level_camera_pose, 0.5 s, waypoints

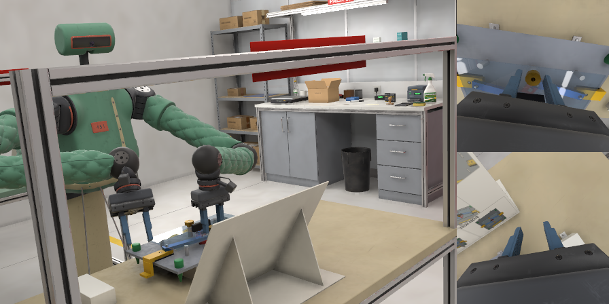R -260 432 1224, 20 84 -50, -93 0 -38, 43. L -87 503 1479, 0 100 0, -79 0 -61, 44. Base. Camera 616, -1 18 98, 100 8 0
R435608556520584450407500462043 L478626620500600500421500439044 B500500500

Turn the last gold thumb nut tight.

L478626620500600500421500439000
